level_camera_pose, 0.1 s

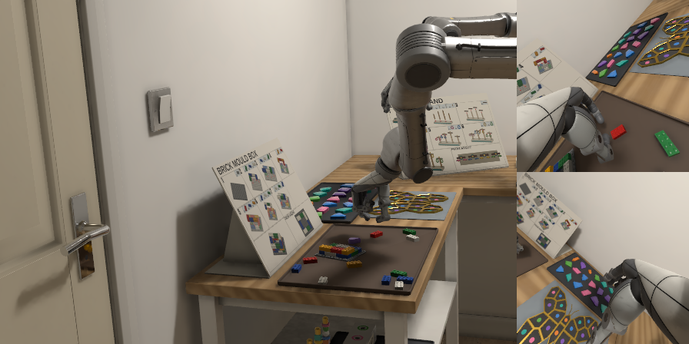R 427 231 2014, 0 100 0, -97 0 23, 104, tips 9 -10 133, 25 112 135, 7 113 135, -11 113 131. L 263 479 1687, 0 100 -1, 67 0 -74, 11, tips 17 -31 122, 18 -70 124, 7 -47 80, -11 -44 71. Camera 528, -1 19 98, 100 6 0
R607558754500600500403500523104t500500500i500500500m500500500r500500500 L566620672500600499567500426011t500500500i500500500m500500500r500500500

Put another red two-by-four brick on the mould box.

L566620672500600500565500424011t500500501
